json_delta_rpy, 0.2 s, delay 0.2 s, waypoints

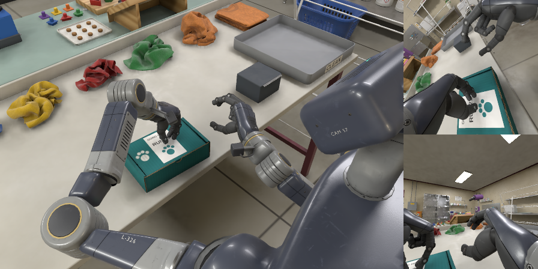R 468 -131 947, 91 9 -41, 38 -62 69, 43, tips 15 18 124, 24 76 125, 7 76 125, -10 40 66, -21 39 59. L 538 -14 886, 0 3 -100, -22 97 3, 11, tips 14 -34 125, 24 -60 126, 7 -60 125, -10 -40 66, -22 -39 60. Base. Camera -29 382 1555, 53 -49 -69, -68 -73 0

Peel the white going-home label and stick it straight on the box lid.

{"right": {"position": {"x": 0.0, "y": 0.3, "z": 0.1}, "rotation": {"roll": 0.0, "pitch": -0.1, "yaw": 0.6}, "thumb": {"thumb_x": 0.1, "thumb_y": -0.4, "thumb_z": 0.0}, "index": {"index_x": 0.0, "index_y": 0.2, "index_z": 0.0}, "middle": {"middle_x": 0.0, "middle_y": 0.1, "middle_z": 0.0}, "ring": {"ring_x": -0.1, "ring_y": 0.4, "ring_z": 0.3}, "little": {"little_x": 0.3, "little_y": 0.0, "little_z": 0.0}}, "left": {"position": {"x": -41.0, "y": 21.4, "z": -9.4}, "rotation": {"roll": 0.0, "pitch": 0.0, "yaw": 0.3}, "grip": 0.12, "thumb": {"thumb_x": 0.1, "thumb_y": -0.1, "thumb_z": 0.0}, "index": {"index_x": 0.0, "index_y": 0.1, "index_z": 0.0}, "middle": {"middle_x": 0.0, "middle_y": -0.8, "middle_z": 1.0}, "ring": {"ring_x": 0.0, "ring_y": -0.1, "ring_z": 0.8}, "little": {"little_x": 0.3, "little_y": 0.7, "little_z": 0.1}}, "base": {"forward": 0.3, "left": -0.3, "turn_left": 0.0}}
